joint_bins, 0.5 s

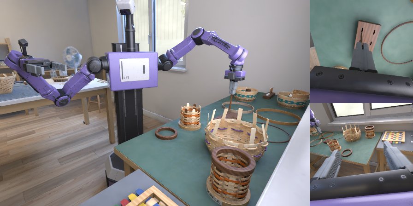R joints -6 45 -125 114 87 100 -69, 414 -424 319, 67 73 -13, 74 -67 0, 94. L joints 151 42 4 85 -19 -80 -51, 518 462 158, 0 0 -100, 96 29 0, 2. Torso joints 621. Base. Camera 1213 -299 400, -88 36 -31, 38 93 0

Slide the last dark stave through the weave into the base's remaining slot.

128 128 128 128 128 128 128 255 147 96 143 165 145 133 179 0 128 128 128 128
